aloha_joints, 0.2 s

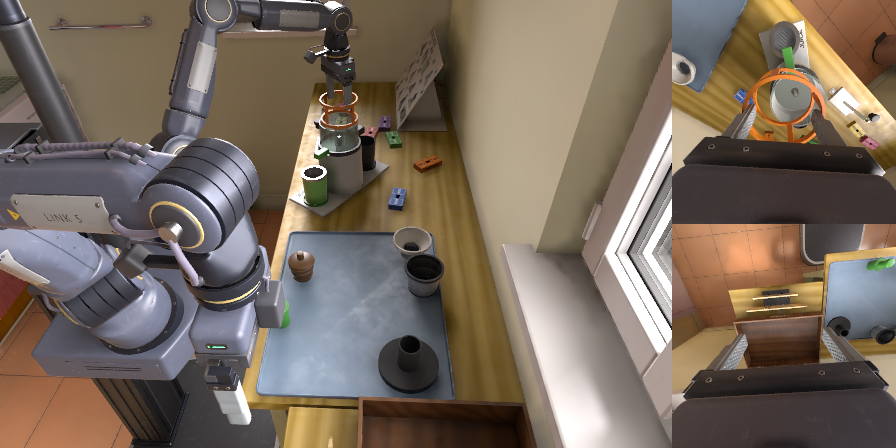R joints 46 7 37 71 -24 99 -14, 389 -419 479, 0 0 -100, 0 100 0, 110. L joints 42 22 11 70 -22 78 5, 420 540 321, -1 0 -100, -56 83 0, 81. Torso joints 575. Base. Camera 519 -694 909, -8 76 -65, 100 7 -5
[0.740, 0.388, 0.197, 1.222, -0.376, 1.363, 0.082, 0.73, 0.802, 0.124, 0.649, 1.233, -0.424, 1.735, -0.245, 1.00, 0.575, 0.000, 0.000, 0.000]

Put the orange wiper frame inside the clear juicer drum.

[0.779, 0.429, 0.181, 1.153, -0.368, 1.370, 0.018, 0.76, 0.803, 0.124, 0.649, 1.233, -0.424, 1.736, -0.245, 1.00, 0.575, 0.000, 0.000, 0.000]
